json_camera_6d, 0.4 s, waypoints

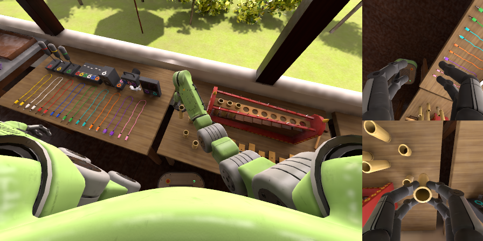R 4 -82 847, -1 45 89, -95 -28 13, 13, tips 20 -14 146, 18 15 146, -18 14 146, -18 -14 145. L -598 99 554, 0 45 89, -15 -88 45, 64, tips 18 40 147, 18 -39 146, -18 -39 146, -18 40 146. Base. Head 0 63. Camera 927, 0 -45 -89
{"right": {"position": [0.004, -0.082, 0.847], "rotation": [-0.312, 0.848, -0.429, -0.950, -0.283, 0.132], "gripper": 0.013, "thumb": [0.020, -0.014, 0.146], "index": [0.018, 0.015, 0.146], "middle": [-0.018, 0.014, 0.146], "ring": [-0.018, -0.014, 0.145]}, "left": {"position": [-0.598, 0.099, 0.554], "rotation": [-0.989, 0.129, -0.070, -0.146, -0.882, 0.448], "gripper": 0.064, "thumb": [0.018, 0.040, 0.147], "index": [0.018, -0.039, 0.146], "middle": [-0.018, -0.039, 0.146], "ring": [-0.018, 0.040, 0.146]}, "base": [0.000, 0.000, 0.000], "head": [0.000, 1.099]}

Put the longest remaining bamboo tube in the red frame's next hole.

{"right": {"position": [0.074, -0.091, 0.785], "rotation": [-0.313, 0.844, -0.435, -0.950, -0.280, 0.140], "gripper": 0.000, "thumb": [0.018, 0.008, 0.135], "index": [0.018, -0.016, 0.129], "middle": [-0.018, -0.015, 0.130], "ring": [-0.018, 0.015, 0.130]}, "left": {"position": [-0.598, 0.099, 0.554], "rotation": [-0.989, 0.128, -0.071, -0.146, -0.882, 0.447], "gripper": 0.064, "thumb": [0.018, 0.041, 0.147], "index": [0.018, -0.040, 0.147], "middle": [-0.018, -0.040, 0.147], "ring": [-0.018, 0.040, 0.147]}, "base": [-0.001, 0.000, 0.000], "head": [0.000, 1.098]}
